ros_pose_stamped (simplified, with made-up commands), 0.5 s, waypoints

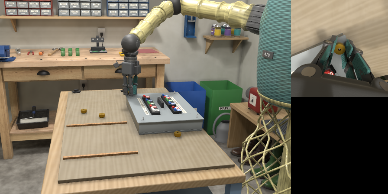R 662 -381 88, 0 1 -100, -73 -68 -1, 23. Base. Camera 1054 1020 528, -30 -90 -31, -95 31 2
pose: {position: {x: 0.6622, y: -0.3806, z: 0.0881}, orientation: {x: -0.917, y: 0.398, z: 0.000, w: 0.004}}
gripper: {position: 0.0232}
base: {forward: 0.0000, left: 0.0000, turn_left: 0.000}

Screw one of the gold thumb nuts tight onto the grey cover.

pose: {position: {x: 0.6624, y: -0.3813, z: 0.0886}, orientation: {x: -0.630, y: 0.777, z: -0.001, w: 0.004}}
gripper: {position: 0.0200}
base: {forward: -0.0001, left: 0.0000, turn_left: 0.000}
